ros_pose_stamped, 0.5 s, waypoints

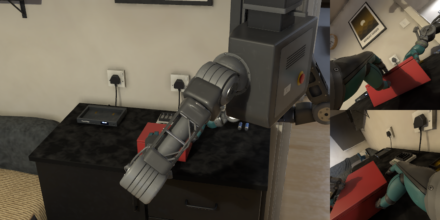R 363 -76 44, 26 80 -54, 95 -32 -1, 70, tips 14 0 124, 21 87 126, 4 83 125, -12 81 122. L 375 88 71, 39 -73 -57, -27 50 -82, 29, tips 15 -26 124, 21 -69 126, 4 -70 126, -12 -68 122. Base. Camera -494 1171 948, 54 -70 -46, -80 -60 -3
right_pose: {position: {x: 0.3631, y: -0.0756, z: 0.0440}, orientation: {x: -0.712, y: -0.511, z: -0.389, w: 0.285}}
right_gripper: {position: 0.0702}
right_thumb: {thumb_x: 0.0141, thumb_y: -0.0004, thumb_z: 0.1243}
right_index: {index_x: 0.0206, index_y: 0.0866, index_z: 0.1255}
right_middle: {middle_x: 0.0040, middle_y: 0.0830, middle_z: 0.1254}
right_ring: {ring_x: -0.0125, ring_y: 0.0810, ring_z: 0.1217}
left_pose: {position: {x: 0.3751, y: 0.0884, z: 0.0708}, orientation: {x: -0.217, y: 0.858, z: -0.452, w: 0.114}}
left_gripper: {position: 0.0285}
left_thumb: {thumb_x: 0.0148, thumb_y: -0.0261, thumb_z: 0.1242}
left_index: {index_x: 0.0209, index_y: -0.0690, index_z: 0.1257}
left_middle: {middle_x: 0.0037, middle_y: -0.0702, middle_z: 0.1256}
left_ring: {ring_x: -0.0124, ring_y: -0.0682, ring_z: 0.1218}
base: {forward: 0.0000, left: 0.0000, turn_left: 0.000}

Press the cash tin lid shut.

right_pose: {position: {x: 0.3631, y: -0.0793, z: 0.0459}, orientation: {x: -0.712, y: -0.510, z: -0.390, w: 0.284}}
right_gripper: {position: 0.0551}
right_thumb: {thumb_x: 0.0146, thumb_y: 0.0035, thumb_z: 0.1249}
right_index: {index_x: 0.0205, index_y: 0.0850, index_z: 0.1255}
right_middle: {middle_x: 0.0041, middle_y: 0.0839, middle_z: 0.1254}
right_ring: {ring_x: -0.0124, ring_y: 0.0812, ring_z: 0.1217}
left_pose: {position: {x: 0.3734, y: 0.0918, z: 0.0656}, orientation: {x: -0.219, y: 0.860, z: -0.447, w: 0.111}}
left_gripper: {position: 0.0399}
left_thumb: {thumb_x: 0.0148, thumb_y: -0.0161, thumb_z: 0.1242}
left_index: {index_x: 0.0210, index_y: -0.0758, index_z: 0.1248}
left_middle: {middle_x: 0.0047, middle_y: -0.0751, middle_z: 0.1248}
left_ring: {ring_x: -0.0125, ring_y: -0.0762, ring_z: 0.1209}
base: {forward: -0.0001, left: -0.0001, turn_left: 0.000}
